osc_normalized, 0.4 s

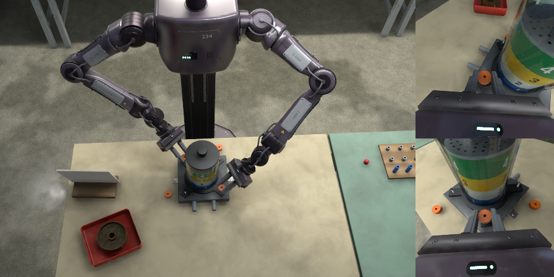R 328 -70 74, 53 55 -64, 72 -69 0, 27. L 477 79 73, 29 -71 -64, -93 -38 0, 27. Base. Camera 1251 -11 1643, -54 2 -84, 4 100 0

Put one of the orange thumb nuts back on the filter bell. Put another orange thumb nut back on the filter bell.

[0.004, -0.005, -0.011, 0.000, 0.000, 0.000, 1.00, 0.000, 0.000, 0.000, 0.000, 0.000, 0.000, 0.99, 0.000, 0.000, 0.000]
